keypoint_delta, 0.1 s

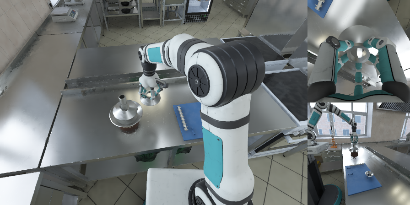R -20 588 538, 1 100 0, -100 1 1, 46, tips 0 -32 147, 30 -10 146, 18 26 147, -18 25 147, -31 -10 147. Base. Camera 1744, 0 78 63, 100 0 0

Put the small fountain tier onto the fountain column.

R451481500483500501512499500t500516493i481508491m487482490r513483490l522504491 B500500500
